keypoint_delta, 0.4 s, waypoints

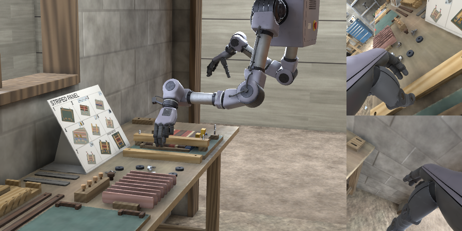R 249 360 2855, 0 100 0, -88 0 47, 96, tips 15 -12 123, 26 105 124, 5 106 125, -16 106 122, -40 102 103. L -43 525 2037, 0 100 0, 31 0 95, 42, tips 15 -18 124, 23 -75 125, 5 -75 125, -11 -40 66, -27 -38 59. Base. Camera 597, 0 20 98, 100 -1 0

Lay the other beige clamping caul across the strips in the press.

R500500499t500500500i500500500r500500500 L500548501500500503498500494t500500500m500500500r500500500l500500500 B500500500
